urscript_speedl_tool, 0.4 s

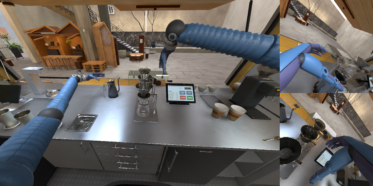R 153 204 615, 0 100 0, 5 0 100, 116, tips 15 -27 139, 23 111 142, 6 111 142, -11 111 137. L -408 390 921, 99 16 -3, -3 0 -100, 116, tips 15 28 138, 23 -111 142, 7 -111 142, -10 -111 137. Camera 608, 0 54 84, 100 0 0

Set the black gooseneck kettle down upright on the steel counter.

halt
